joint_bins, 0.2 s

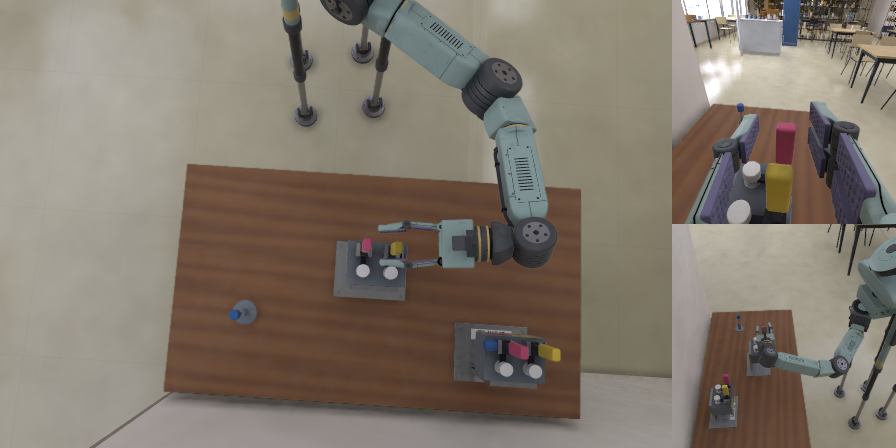R joints -51 85 61 67 31 92 63, 779 -11 302, -13 -96 -23, -99 12 4, 48. Torso joints 618. Base. Camera 825 -119 1146, -12 2 -99, 13 99 0

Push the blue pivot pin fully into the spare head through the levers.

127 137 133 154 137 95 105 101 128 128 128 128
